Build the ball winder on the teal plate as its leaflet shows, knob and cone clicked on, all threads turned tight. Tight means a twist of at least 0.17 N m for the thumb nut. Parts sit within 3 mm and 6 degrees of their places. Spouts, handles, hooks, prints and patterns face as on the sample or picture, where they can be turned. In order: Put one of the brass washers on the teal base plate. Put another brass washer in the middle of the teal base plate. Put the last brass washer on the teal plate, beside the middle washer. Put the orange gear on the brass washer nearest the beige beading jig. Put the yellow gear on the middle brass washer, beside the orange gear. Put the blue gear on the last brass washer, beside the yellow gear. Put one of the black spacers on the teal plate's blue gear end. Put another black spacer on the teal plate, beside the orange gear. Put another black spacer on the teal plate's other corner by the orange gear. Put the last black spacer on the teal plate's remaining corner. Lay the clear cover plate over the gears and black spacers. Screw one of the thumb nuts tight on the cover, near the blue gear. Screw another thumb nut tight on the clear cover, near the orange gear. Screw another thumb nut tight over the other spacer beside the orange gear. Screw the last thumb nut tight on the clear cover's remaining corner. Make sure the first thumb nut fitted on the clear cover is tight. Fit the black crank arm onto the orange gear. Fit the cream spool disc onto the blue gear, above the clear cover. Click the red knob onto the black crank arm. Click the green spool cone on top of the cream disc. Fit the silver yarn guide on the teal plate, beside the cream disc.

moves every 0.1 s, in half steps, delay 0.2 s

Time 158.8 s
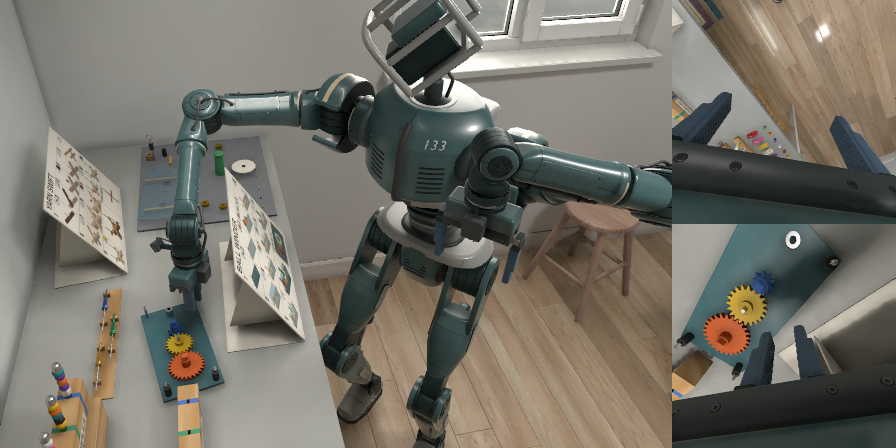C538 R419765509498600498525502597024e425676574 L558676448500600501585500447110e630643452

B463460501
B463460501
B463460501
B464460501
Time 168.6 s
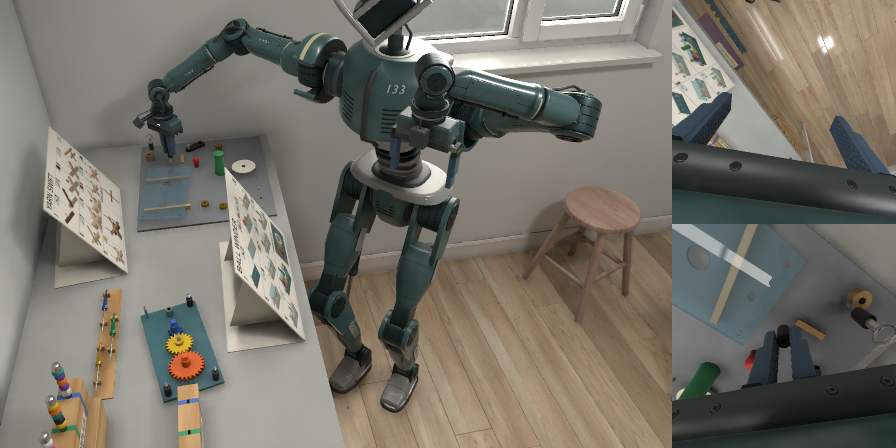C538 R368773682501600501417500556014e430680696 L545675508500600500585500447110e615644517

B534537500
B534537499
B532536500
B530533500
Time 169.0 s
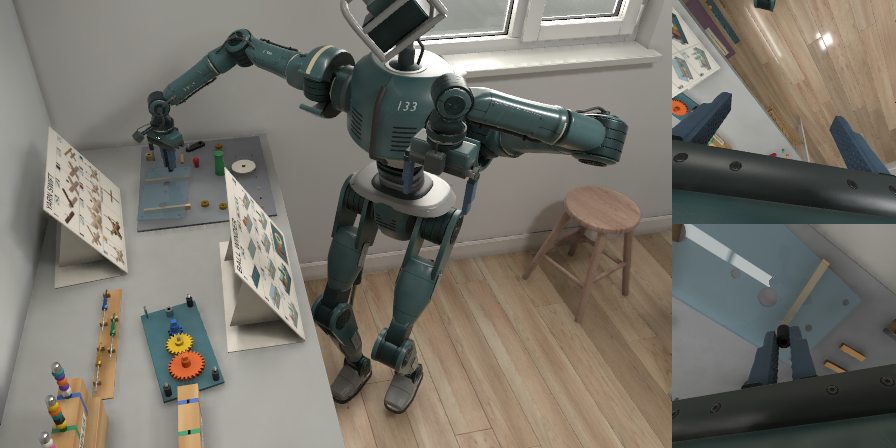C538 R373773662501600501417500556014e435680676 L550676487500600501585500447110e620644497

B527530500
B524526499
B520522499
B515517500
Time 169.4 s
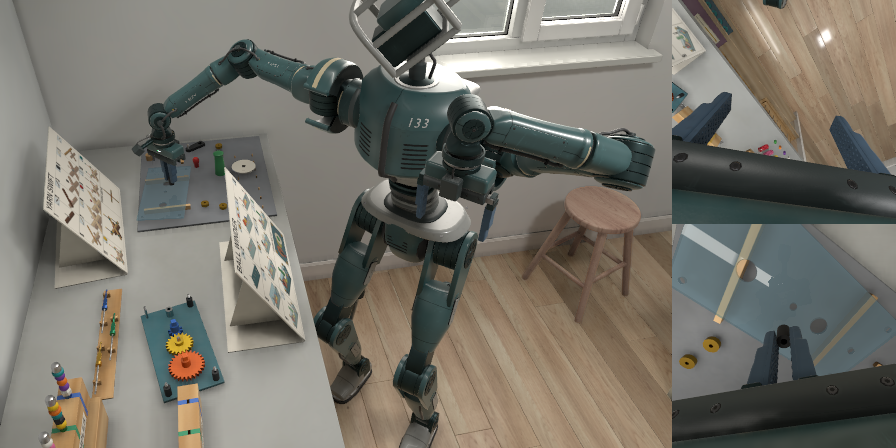C538 R378773644501600501417500556014e440680657 L554676469500600501585500447110e625644478

B510511500
hold
hold
hold
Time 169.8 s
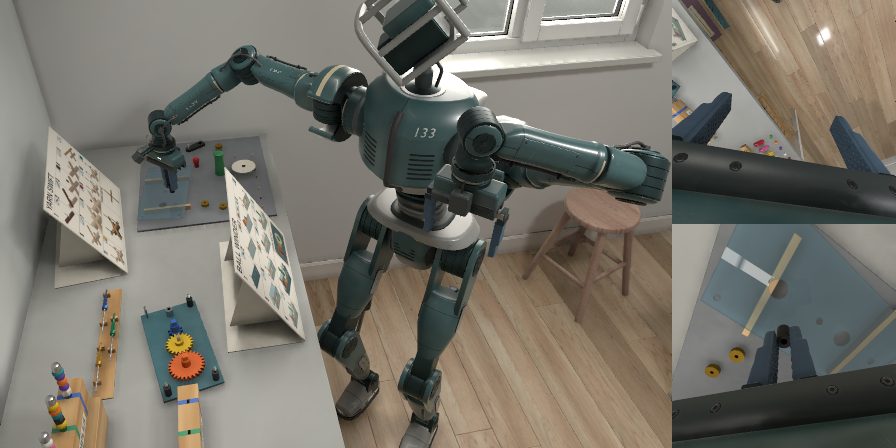C538 R380773636501600501417500556014e442680647 L556676460500600501585500447110e627644468

hold
hold
hold
hold
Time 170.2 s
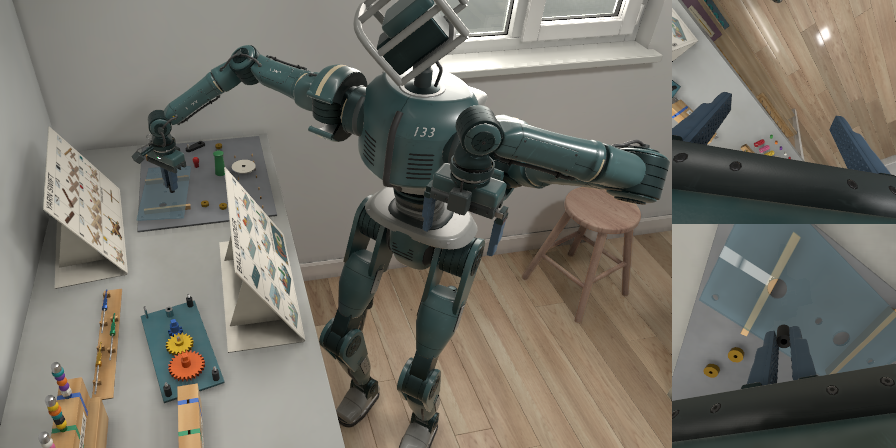C538 R380773636501600501417500556014e442680648 L556676461500600501585500447110e627644468

R502480484
R503460463500498500500
R504462435500496500500
R505476410500496500500
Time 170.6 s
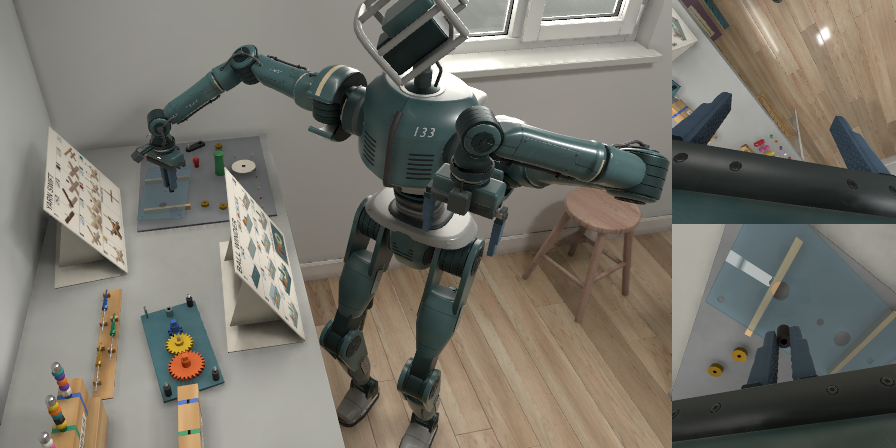C538 R380771634500600501417500556014e443680648 L555676461500600501585500447110e627644468

R507488394500496500500
R506494392500494500500
R508498392
R508500392500496500500
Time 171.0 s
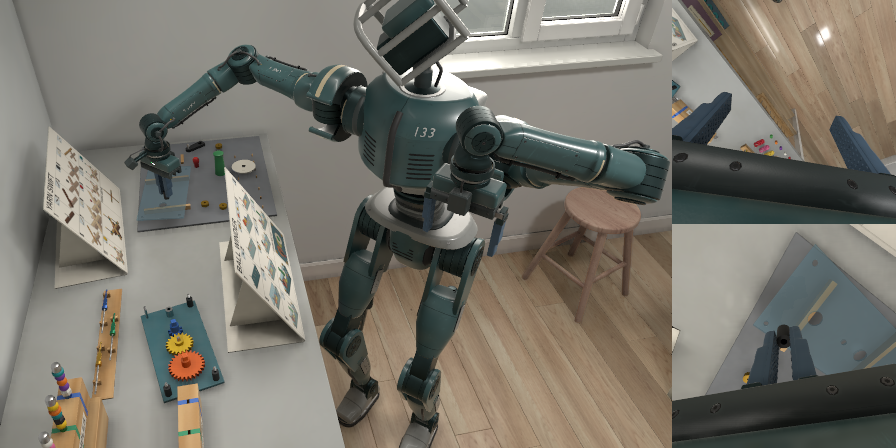C538 R380766615500600501416500554014e441679646 L556676461500600501585500447110e627644468

R508500392500496500500
R506500392500494500500
R506500392
R506500392498496500500
